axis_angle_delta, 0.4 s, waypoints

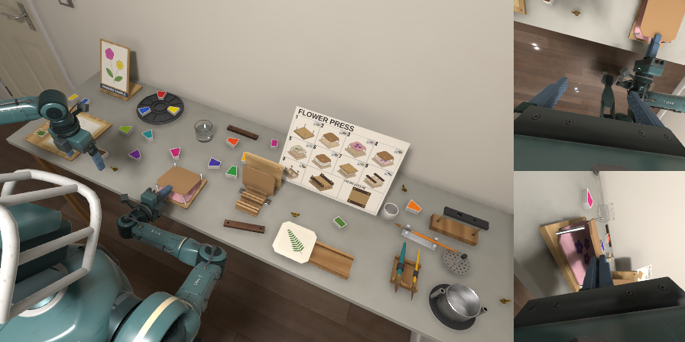R 498 115 77, 97 0 -26, 26 0 97, 3. L 372 284 289, 0 0 -100, 0 -100 0, 110. Base. Camera 11 -424 1046, 58 23 -78, 43 -90 4

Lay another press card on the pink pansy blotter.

right position: 0.2 0.0 -1.7; rotation: 0.23 0.71 0.67 0.1; gripper: 4.1
base: 0.0 0.0 0.0
